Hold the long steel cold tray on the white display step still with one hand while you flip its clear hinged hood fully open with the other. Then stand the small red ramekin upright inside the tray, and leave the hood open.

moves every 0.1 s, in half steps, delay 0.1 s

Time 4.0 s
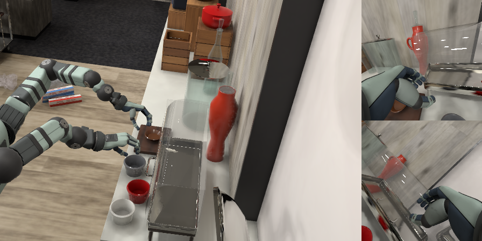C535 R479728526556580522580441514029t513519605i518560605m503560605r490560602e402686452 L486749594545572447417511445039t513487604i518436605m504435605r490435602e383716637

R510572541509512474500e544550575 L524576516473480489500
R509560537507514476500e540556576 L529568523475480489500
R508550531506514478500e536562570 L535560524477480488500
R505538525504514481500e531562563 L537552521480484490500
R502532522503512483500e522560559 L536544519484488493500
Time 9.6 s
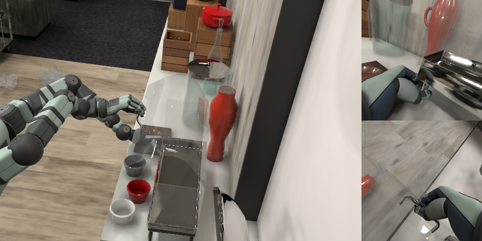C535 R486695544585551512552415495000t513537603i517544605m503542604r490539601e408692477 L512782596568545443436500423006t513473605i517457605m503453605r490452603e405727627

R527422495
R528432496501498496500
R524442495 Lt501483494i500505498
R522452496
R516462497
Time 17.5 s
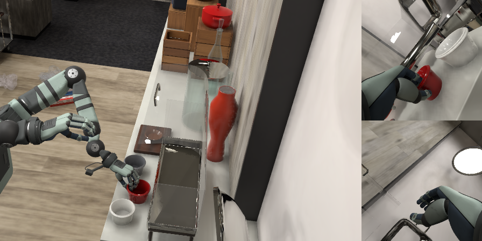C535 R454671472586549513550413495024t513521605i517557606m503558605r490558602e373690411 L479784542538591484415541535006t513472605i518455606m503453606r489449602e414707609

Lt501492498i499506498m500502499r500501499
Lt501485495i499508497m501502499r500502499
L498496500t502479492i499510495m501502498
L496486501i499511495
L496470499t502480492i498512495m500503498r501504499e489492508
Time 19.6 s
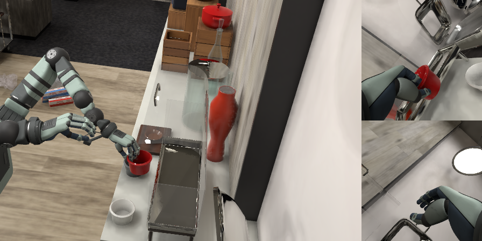C535 R454672473586549513550414495024t513521605i517557606m503558605r490558602e373690411 L478748542537591484415541535000t513469604i516457606m504458603r490451602e398689610

L540496494500500500500
L560496494500500502500
L574496491500500502500t501480491r500503499
L586498491e551520459
L590498490500500500500e554526455
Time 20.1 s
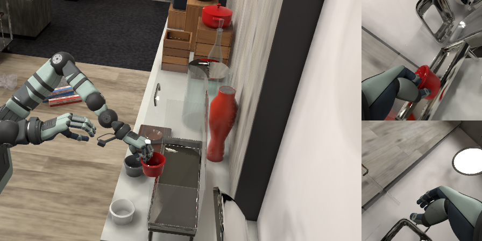C535 R454672472586549513550414495024t513521605i517557606m503558605r490558602e373690411 L493748540536592485415539535000t512469604i516457606m504458603r490451602e405690604

R496498501 L586502493
L580508492500500500500
L564522493
L548534495
L526544499
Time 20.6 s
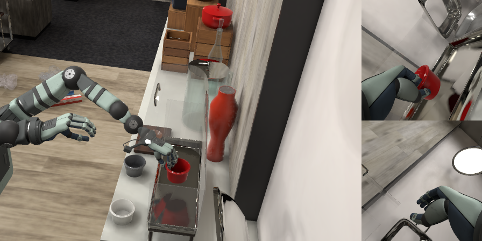C535 R454671472586549513550414495024t513521605i517557606m503558605r490558602e373690411 L514752538535593485414538535000t512469604i516457606m504458603r490451602e417698592

L509546502
L498540502
L496532501
L496524501
L498518500
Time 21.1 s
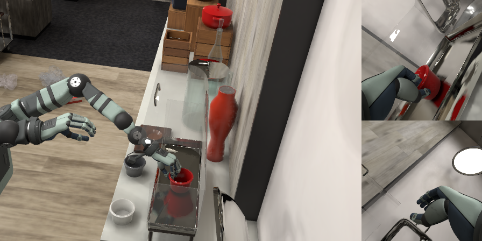C535 R454671473586549513550413495024t513521605i517557606m503558605r490558602e373690411 L517763538535592485414538535000t512469604i516457606m504458603r490451602e422704590

hold
hold
hold
hold
L498506502500500502500t500490497i500507497m500501500r500502499
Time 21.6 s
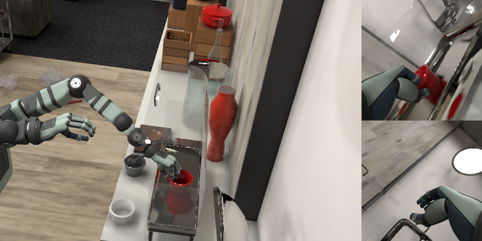C535 R453671472586549513550413495024t513521605i517557606m503558605r490558602e373690411 L517764538536592485415539535000t512469604i516457606m504458603r490451602e423705590

Lt500499500i500501500m500501500r500501500
Lt500501500i500499500m500499500r500499500
hold
Lt500500499i500499500m500498500r500498500
Lt500500499i500495501m500498500r500498500
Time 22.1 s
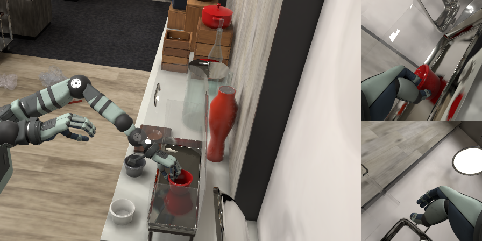C535 R454671472586549513550413495024t513521605i517557606m503558605r490558602e373690411 L517765538535592485414538535003t512472604i516456606m504458603r490450602e423705590

Lt500503499i499492499m500494500r500495500
Lt500508500i500485499m500490501r500494500
L496498501t500511501i501484498m500487502r500489500
Lt500510501m500487502r500490500
Lt500505500i502495500r500494500
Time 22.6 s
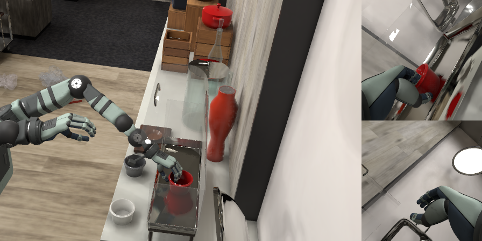C535 R454671472586549513550414495024t513521605i517557606m503558605r490558602e373690411 L517765538535593485414538535026t512481604i516441605m504445605r490440602e423705590

Lt500501500r500499500
Lr500501500
hold
L496490501r500501500
L493476504
L485458505
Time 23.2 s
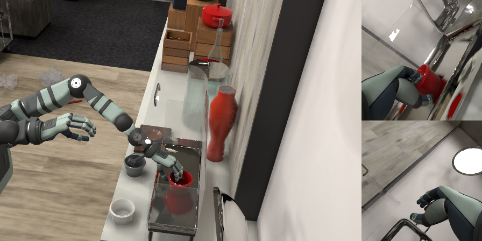C535 R454671472586549513550414495024t513521605i517557606m503558605r490558602e373690411 L517764538535593485414538535033t512483604i518438605m504439606r490438602e423705590

L477444507
L462442512e473470526
L441448520
L422458526
L410470528
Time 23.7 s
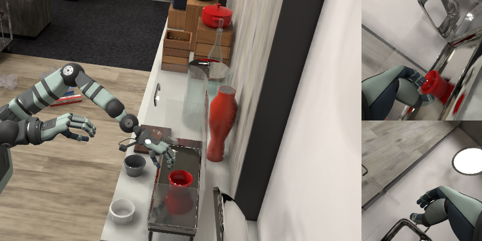C535 R454671472586549513550413495024t513521605i517557606m503558605r490558602e373690411 L507750541535592485414538535033t512483604i518438605m504439606r490438602e415697596

L409478526
L417482525
L427484521
L438486518
L448490515
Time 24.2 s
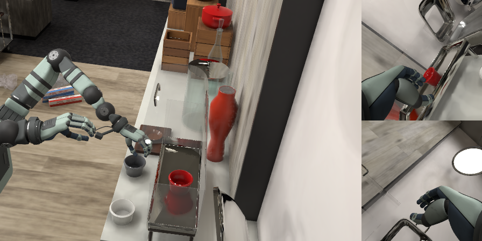C535 R454671473586549513550413495024t513521605i517557606m503558605r490558602e373690411 L485745547535592485414538535033t512483604i518438605m504439606r490438602e400691610

L456492513502500500500
L469494508
L484496503
Le503506504
hold
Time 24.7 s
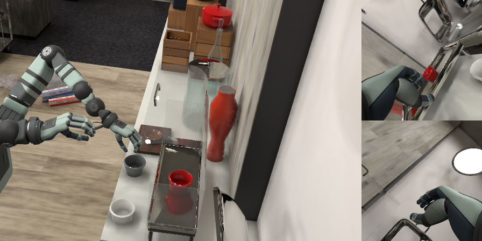C535 R453671473586549513550413495024t513521605i517557606m503558605r490558602e374690411 L477744550535592485415538535033t512483604i518438605m504439606r490438602e393690616

hold
hold
hold
hold
hold
hold
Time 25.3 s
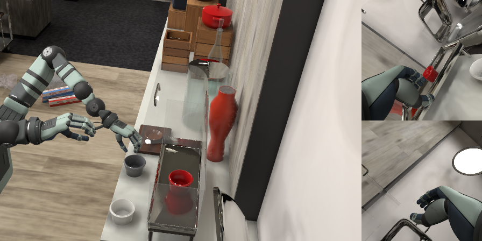C535 R454671473586549513550413495024t513521605i517557606m503558605r490558602e373690411 L477744550535592485414538535033t512483604i518438605m504439606r490438602e393691616

hold
L498498500
hold
hold
hold
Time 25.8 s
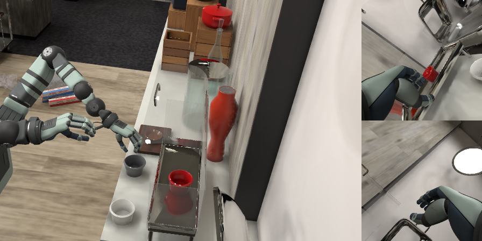C535 R454671473586549513550414495024t513521605i517557606m503558605r490558602e374690411 L477744550535592485414538535033t512483604i518438605m504439606r490438602e393691616

hold
hold
hold
hold
hold
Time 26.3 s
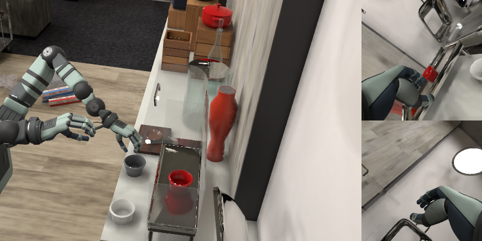C535 R454671473586549513550413495024t513521605i517557606m503558605r490558602e374690411 L477744550535592485414538535033t512483604i518438605m504439606r490438602e393691616

done
